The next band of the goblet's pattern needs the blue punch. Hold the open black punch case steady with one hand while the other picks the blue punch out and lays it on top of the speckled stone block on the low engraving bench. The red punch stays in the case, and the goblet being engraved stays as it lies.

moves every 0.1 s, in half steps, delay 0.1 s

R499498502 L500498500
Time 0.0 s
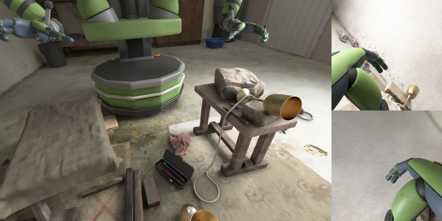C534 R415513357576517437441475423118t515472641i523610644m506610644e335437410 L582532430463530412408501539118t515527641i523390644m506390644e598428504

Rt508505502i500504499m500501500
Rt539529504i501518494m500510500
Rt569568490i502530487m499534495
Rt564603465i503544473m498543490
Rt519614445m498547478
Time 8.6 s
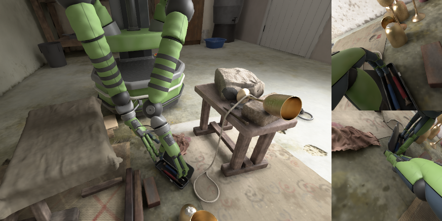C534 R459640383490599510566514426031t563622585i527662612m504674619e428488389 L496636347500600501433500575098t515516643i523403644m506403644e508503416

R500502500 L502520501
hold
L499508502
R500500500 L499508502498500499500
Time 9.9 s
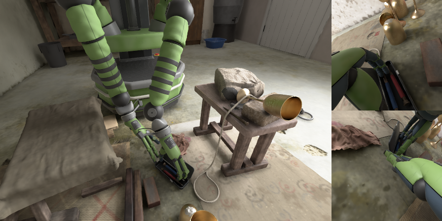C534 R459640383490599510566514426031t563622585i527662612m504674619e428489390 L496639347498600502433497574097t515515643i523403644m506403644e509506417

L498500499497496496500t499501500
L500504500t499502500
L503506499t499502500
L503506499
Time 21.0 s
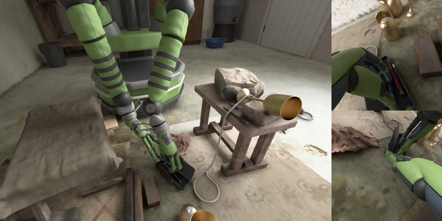C534 R461640382490599510566514426031t563622585i527662613m504673619e429488390 L492637351494600506435492575049t515491646i523427644m506427644e509501416

R500506500m500500501 L499502502t500500499i501500500
Ri500500499 L499502502i501500500
Li500499500
Rm500499501 L500500500t499502500
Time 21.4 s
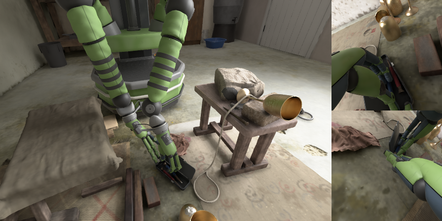C534 R461641381491599509566513426031t563622585i527662613m504675618e429490390 L492637352494600506435492575046t515489646i524428644m506427644e509502416

hold
Ri500499501
Ri500501500m500498502
hold
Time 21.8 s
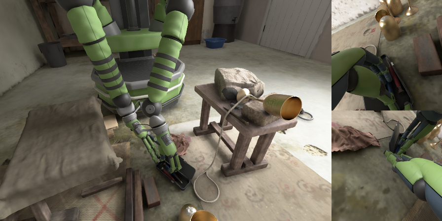C534 R461641382491599509566513426031t563622585i527661613m504675617e429490390 L492638352494600506435492575048t515490646i523427644m506427644e509502416

Ri500501500
Lt500502499
Ri500501498m500498503
Ri500502497
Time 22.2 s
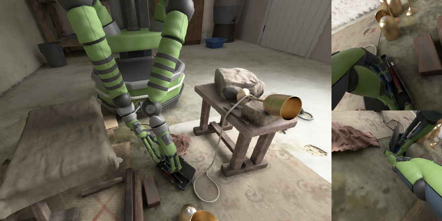C534 R461641382491599509566513426031t563622585i527662613m504675618e429490390 L492638352494600506435492575047t515490646i523427644m506427644e509502416

Ri500501498m500497503 L504498497510500507500t500503499
Ri500500499m500498502 L507498495521500517500
L509500491522500520500
Rm500498502 L505502494t500504499
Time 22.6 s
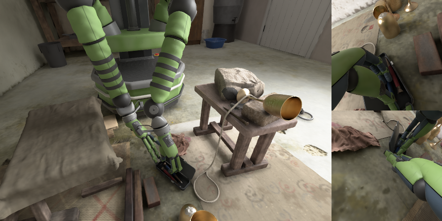C534 R461641382491599509566513426031t563622585i527662612m504674618e428490390 L492638351489599513435483574047t515489646i523427644m506427644e511503416

L503504495t500502500
Ri500500501 L504502495t500501500
L504502495
L504502495497500496500
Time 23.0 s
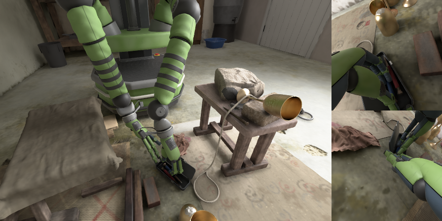C534 R461641381491599509566513426031t563622585i527663612m504674618e429490390 L493638351485597517436478574049t515492646i523427644m506428644e515505417

Rm500498503 L500504500491500491500
L496508503481500484500
L495512506481500484500m500498500
L496514505m500498501
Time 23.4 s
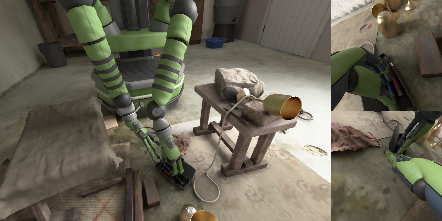C534 R461641382491599509566513426031t563622585i527662612m504674619e429490390 L493639350491599510435486575049t515491646i523427644m506428643e512505416

Rm500498502 L499510502494500495500m500498501
Rm500499501 L499508502
Lt501499500m501497501
Rm500498502 Lt501498500
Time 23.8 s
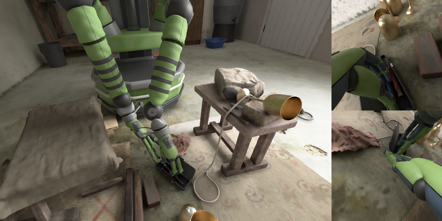C534 R461641382491599509566513426031t563622585i527662612m504674619e429490390 L493640350494600506435491575049t514492646i523428644m506428643e508505416

hold
Lt501497500
L499500502505498504500
L500490500509494509500
L501484498513492511500t501498500
L499486497513494511500t500501500i499501500
